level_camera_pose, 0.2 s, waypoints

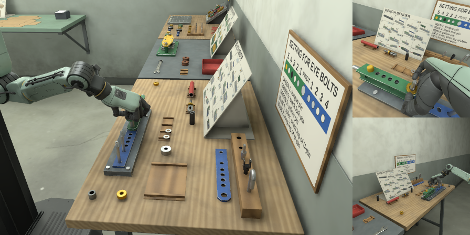R -174 545 945, 3 93 37, 100 -1 -7, 27, tips 22 24 129, 22 88 130, 8 53 89, -13 48 80. Base. Camera 626, -1 50 86, 100 1 0
R457636486503593537600499493027t500500500i500500500m500500500r500500500 B500500500

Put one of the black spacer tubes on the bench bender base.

R457631486503593537600499493027
